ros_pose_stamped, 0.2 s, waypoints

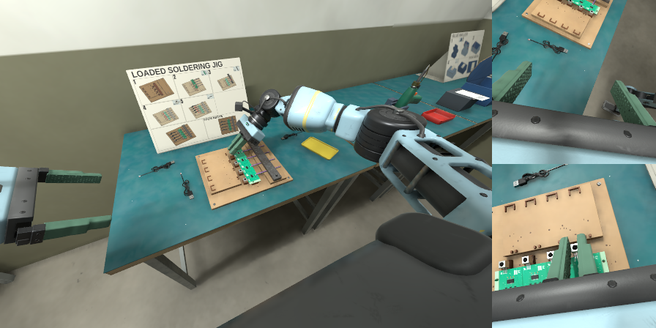R 651 -158 54, 0 71 -70, 100 1 0, 11. L 479 165 179, 21 -74 -64, -96 -27 0, 110. Base. Head -23 46. Camera 214 -30 448, 64 -27 -72, -38 -92 0
right_pose: {position: {x: 0.6509, y: -0.1581, z: 0.0541}, orientation: {x: -0.650, y: -0.654, z: -0.274, w: 0.274}}
right_gripper: {position: 0.0108}
left_pose: {position: {x: 0.4793, y: 0.1651, z: 0.1790}, orientation: {x: 0.722, y: -0.548, z: 0.338, w: 0.254}}
left_gripper: {position: 0.1100}
base: {forward: 0.0000, left: 0.0000, turn_left: 0.000}
head: {pan: -0.394, tilt: 0.804}

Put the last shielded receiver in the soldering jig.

right_pose: {position: {x: 0.6513, y: -0.1572, z: 0.0451}, orientation: {x: -0.650, y: -0.654, z: -0.274, w: 0.274}}
right_gripper: {position: 0.0000}
left_pose: {position: {x: 0.4789, y: 0.1648, z: 0.1793}, orientation: {x: 0.722, y: -0.548, z: 0.338, w: 0.254}}
base: {forward: 0.0000, left: -0.0002, turn_left: 0.000}
